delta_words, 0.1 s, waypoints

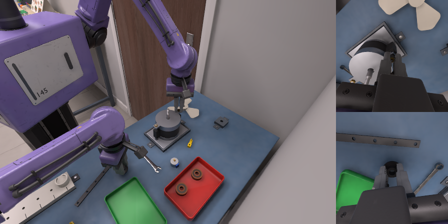R -145 517 291, 0 100 0, 19 0 98, 20. L 48 442 501, 1 100 0, 100 -1 -4, 9. Base. Camera 544, 1 68 73, 100 -1 0

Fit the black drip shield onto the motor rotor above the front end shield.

R left 10 up 90 near 10 tipaway 0 close 20 L down 2 near 2 cw 56 close 9 B500500500
